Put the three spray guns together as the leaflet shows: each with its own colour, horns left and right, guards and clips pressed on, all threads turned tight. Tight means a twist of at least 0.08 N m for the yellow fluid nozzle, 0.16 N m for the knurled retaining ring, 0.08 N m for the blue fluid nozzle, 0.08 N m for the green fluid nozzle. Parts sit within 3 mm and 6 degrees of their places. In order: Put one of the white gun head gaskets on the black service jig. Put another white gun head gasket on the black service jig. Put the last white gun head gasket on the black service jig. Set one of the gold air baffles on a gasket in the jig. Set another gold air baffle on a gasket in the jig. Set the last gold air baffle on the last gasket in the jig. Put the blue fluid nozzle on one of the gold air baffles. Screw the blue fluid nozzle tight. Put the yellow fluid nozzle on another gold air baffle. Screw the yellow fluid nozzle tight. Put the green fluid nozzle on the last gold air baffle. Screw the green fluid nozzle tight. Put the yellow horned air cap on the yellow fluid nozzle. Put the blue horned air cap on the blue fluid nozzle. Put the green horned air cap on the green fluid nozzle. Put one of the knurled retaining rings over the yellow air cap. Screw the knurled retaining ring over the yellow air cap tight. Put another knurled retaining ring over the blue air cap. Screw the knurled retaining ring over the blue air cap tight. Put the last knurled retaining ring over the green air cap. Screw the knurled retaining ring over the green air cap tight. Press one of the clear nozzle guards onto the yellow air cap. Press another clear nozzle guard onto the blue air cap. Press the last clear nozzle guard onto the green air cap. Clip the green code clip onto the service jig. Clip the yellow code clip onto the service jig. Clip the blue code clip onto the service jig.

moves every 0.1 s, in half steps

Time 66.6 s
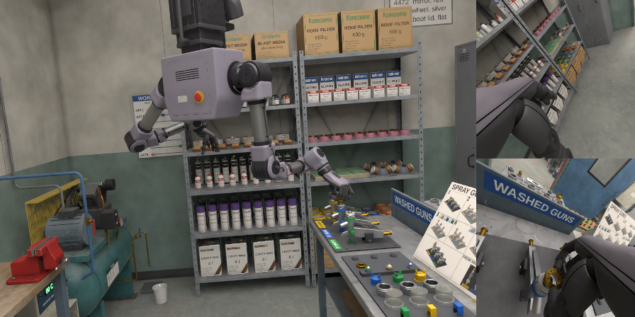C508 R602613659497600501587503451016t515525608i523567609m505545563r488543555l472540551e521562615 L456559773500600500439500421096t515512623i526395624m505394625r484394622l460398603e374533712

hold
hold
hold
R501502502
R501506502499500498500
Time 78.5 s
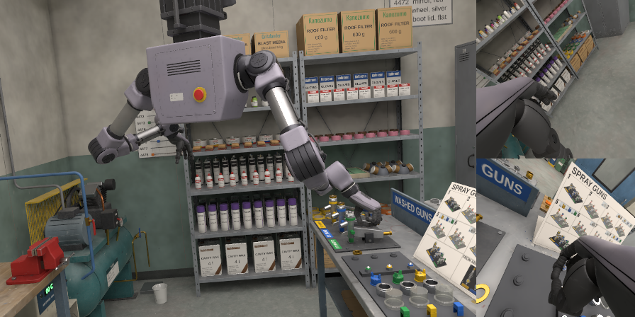C508 R606617577498600501596502472000t515540608i521550609m505544568r488541561l473539555e543545515 L430561709500600500457500410096t515512623i526395624m505394625r484394622l460398603e362535632

R500546500e498546501 L500546500e502546499
R500554500e495548504 L500554500e511556491
R500548500e497544502 L500548500e508550494
R500542500e500542500 L500542500e502544499
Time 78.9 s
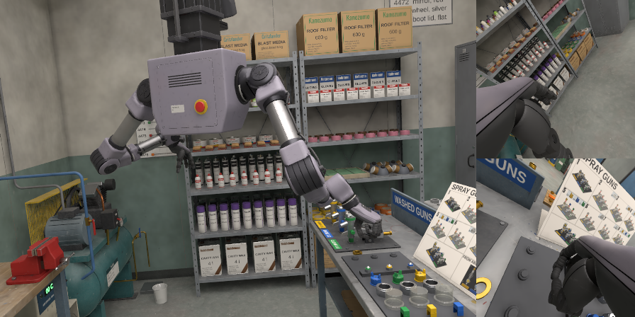C508 R606628577498600501596503472000t515540608i521550609m505544568r488541561l473539555e543555516 L430572708500600500457500410096t515512623i526395624m505394625r484394622l460398603e363546631

R500538500e502540499 L500538500e498540501
R500534500e503538498 L500534500e495534504
R500524500e507530492 L500524500e489522511
hold
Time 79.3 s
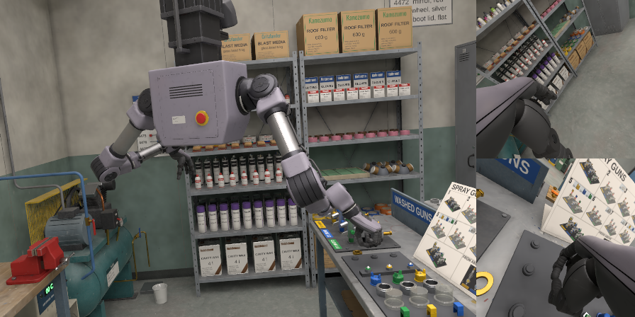C508 R606635577498600501596502472000t515540608i521550609m505544568r488541561l473539555e543563515 L430579708500600500457500410096t515512623i526395624m505394625r484394622l460398603e362554632

hold
hold
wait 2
Ri500499500
Rt500495506i501508509
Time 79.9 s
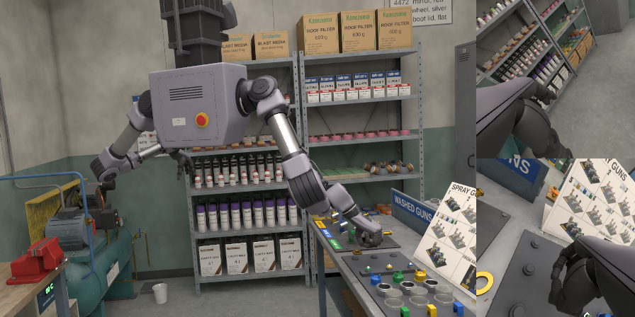C508 R606635577498600501596502472000t515540608i521550609m505544568r488541561l473539555e544563515 L430579708500600500457500410096t515512623i526395624m505394625r484394622l460398603e362553632

Rt498478515i502529517m500500502r500500501
Rt500462516i504544515m500500504r500499503l500500502
Rt501458509i504545505m500500505r500499505l500499503
Rm500500504l500499504
